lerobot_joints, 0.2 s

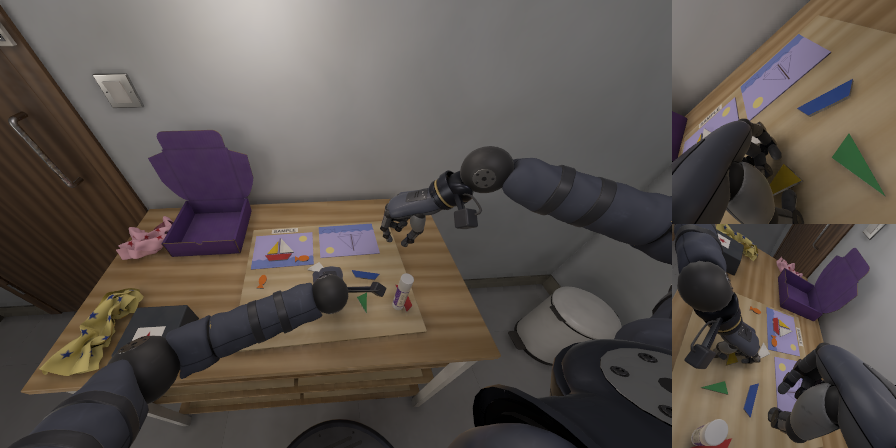R joints 59 82 -57 125 94 -57 -10, 429 -270 222, 0 0 -100, 64 77 0, 8, tips 15 30 125, 15 64 125, 7 44 74, -10 41 66, -22 39 60. L joints 50 2 -86 90 15 -80 74, 457 -133 9, 0 0 -100, -97 26 0, 23, tips 16 -20 107, 16 -73 108, 6 -43 72, -10 -41 63, -21 -39 58. Torso joints 699. Base. Camera 127 -26 633, 67 -22 -71, -32 -95 0
{"right_j1.pos": 59.1, "right_j2.pos": 82.2, "right_j3.pos": -57.4, "right_j4.pos": 124.8, "right_j5.pos": 93.9, "right_j6.pos": -57.3, "right_j7.pos": -10.1, "right_grip.pos": 8, "right_thumb_x.pos": 14.8, "right_thumb_y.pos": 30.4, "right_thumb_z.pos": 124.6, "right_index_x.pos": 15.3, "right_index_y.pos": 63.6, "right_index_z.pos": 125.1, "right_middle_x.pos": 6.5, "right_middle_y.pos": 43.5, "right_middle_z.pos": 74.4, "right_ring_x.pos": -9.6, "right_ring_y.pos": 40.5, "right_ring_z.pos": 66.3, "right_little_x.pos": -21.6, "right_little_y.pos": 38.6, "right_little_z.pos": 59.9, "left_j1.pos": 50.1, "left_j2.pos": 2.3, "left_j3.pos": -86.5, "left_j4.pos": 90.4, "left_j5.pos": 14.8, "left_j6.pos": -79.8, "left_j7.pos": 74.0, "left_grip.pos": 24, "left_thumb_x.pos": 16.3, "left_thumb_y.pos": -20.0, "left_thumb_z.pos": 106.9, "left_index_x.pos": 16.5, "left_index_y.pos": -73.2, "left_index_z.pos": 107.8, "left_middle_x.pos": 6.3, "left_middle_y.pos": -43.3, "left_middle_z.pos": 72.2, "left_ring_x.pos": -9.9, "left_ring_y.pos": -41.2, "left_ring_z.pos": 63.1, "left_little_x.pos": -21.4, "left_little_y.pos": -39.3, "left_little_z.pos": 57.6, "t1.pos": 698.9, "forward.pos": 0.0, "left.pos": 0.0, "turn_left.pos": 0.0}

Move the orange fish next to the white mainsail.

{"right_j1.pos": 59.1, "right_j2.pos": 82.2, "right_j3.pos": -57.4, "right_j4.pos": 124.8, "right_j5.pos": 93.9, "right_j6.pos": -57.3, "right_j7.pos": -10.1, "right_grip.pos": 9, "right_thumb_x.pos": 14.7, "right_thumb_y.pos": 29.9, "right_thumb_z.pos": 124.5, "right_index_x.pos": 15.1, "right_index_y.pos": 63.7, "right_index_z.pos": 125.1, "right_middle_x.pos": 6.5, "right_middle_y.pos": 43.5, "right_middle_z.pos": 74.5, "right_ring_x.pos": -9.6, "right_ring_y.pos": 40.6, "right_ring_z.pos": 66.4, "right_little_x.pos": -21.4, "right_little_y.pos": 38.6, "right_little_z.pos": 59.9, "left_j1.pos": 50.4, "left_j2.pos": 2.3, "left_j3.pos": -86.2, "left_j4.pos": 90.8, "left_j5.pos": 15.1, "left_j6.pos": -80.3, "left_j7.pos": 73.8, "left_grip.pos": 25, "left_thumb_x.pos": 16.2, "left_thumb_y.pos": -20.1, "left_thumb_z.pos": 106.9, "left_index_x.pos": 16.3, "left_index_y.pos": -73.3, "left_index_z.pos": 107.4, "left_middle_x.pos": 6.3, "left_middle_y.pos": -43.4, "left_middle_z.pos": 73.4, "left_ring_x.pos": -9.9, "left_ring_y.pos": -41.3, "left_ring_z.pos": 64.9, "left_little_x.pos": -20.9, "left_little_y.pos": -38.9, "left_little_z.pos": 58.9, "t1.pos": 699.0, "forward.pos": 0.0, "left.pos": 0.0, "turn_left.pos": 0.0}
